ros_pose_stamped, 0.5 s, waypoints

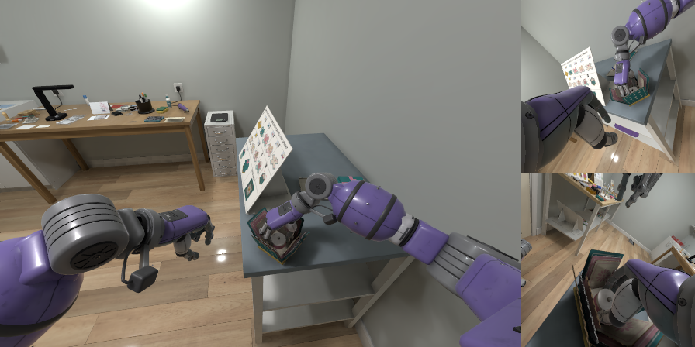R 477 -197 32, -1 0 -100, 25 97 0, 36, tips 15 20 124, 25 71 125, 6 72 124, -10 43 55. L 435 14 167, 5 -7 -100, -62 78 -9, 11, tips 15 -28 124, 15 -65 126, 7 -43 74, -10 -40 66. Base. Camera 171 -29 542, 75 -27 -60, -34 -94 0
right_pose: {position: {x: 0.4771, y: -0.1968, z: 0.0319}, orientation: {x: -0.125, y: -0.992, z: 0.001, w: 0.004}}
right_gripper: {position: 0.0362}
right_thumb: {thumb_x: 0.0151, thumb_y: 0.0202, thumb_z: 0.1242}
right_index: {index_x: 0.0247, index_y: 0.0708, index_z: 0.1251}
right_middle: {middle_x: 0.0059, middle_y: 0.0720, middle_z: 0.1244}
right_ring: {ring_x: -0.0099, ring_y: 0.0431, ring_z: 0.0553}
left_pose: {position: {x: 0.4347, y: 0.0138, z: 0.1669}, orientation: {x: -0.332, y: 0.942, z: -0.042, w: 0.014}}
left_gripper: {position: 0.0110}
left_thumb: {thumb_x: 0.0149, thumb_y: -0.0282, thumb_z: 0.1245}
left_index: {index_x: 0.0151, index_y: -0.0654, index_z: 0.1256}
left_middle: {middle_x: 0.0066, middle_y: -0.0431, middle_z: 0.0738}
left_ring: {ring_x: -0.0100, ring_y: -0.0400, ring_z: 0.0657}
base: {forward: 0.0000, left: 0.0000, turn_left: 0.000}

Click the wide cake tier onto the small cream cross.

right_pose: {position: {x: 0.4772, y: -0.1975, z: 0.0404}, orientation: {x: -0.128, y: -0.992, z: 0.000, w: 0.006}}
right_gripper: {position: 0.0214}
right_thumb: {thumb_x: 0.0170, thumb_y: 0.0463, thumb_z: 0.1172}
right_index: {index_x: 0.0227, index_y: 0.0588, index_z: 0.1221}
right_middle: {middle_x: 0.0059, middle_y: 0.0600, middle_z: 0.1214}
right_ring: {ring_x: -0.0098, ring_y: 0.0427, ring_z: 0.0557}
left_pose: {position: {x: 0.4349, y: 0.0129, z: 0.1674}, orientation: {x: -0.332, y: 0.942, z: -0.043, w: 0.014}}
left_gripper: {position: 0.0108}
left_thumb: {thumb_x: 0.0146, thumb_y: -0.0275, thumb_z: 0.1245}
left_index: {index_x: 0.0150, index_y: -0.0651, index_z: 0.1248}
left_middle: {middle_x: 0.0065, middle_y: -0.0432, middle_z: 0.0740}
left_ring: {ring_x: -0.0105, ring_y: -0.0402, ring_z: 0.0653}
base: {forward: 0.0002, left: -0.0001, turn_left: 0.000}
